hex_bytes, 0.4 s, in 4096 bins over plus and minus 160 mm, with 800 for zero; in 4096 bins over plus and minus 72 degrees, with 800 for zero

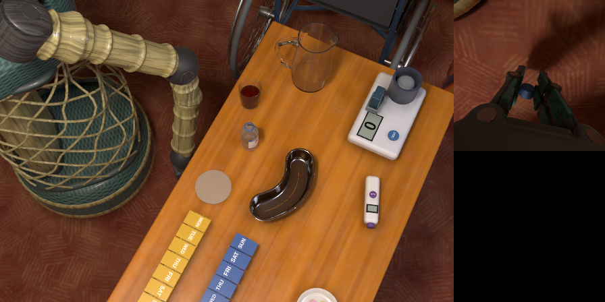R -239 2287 904, 0 100 0, 94 0 35, 26. Camera 2389, -3 91 41, 100 4 0

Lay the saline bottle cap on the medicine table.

8067FC608800800800C9F
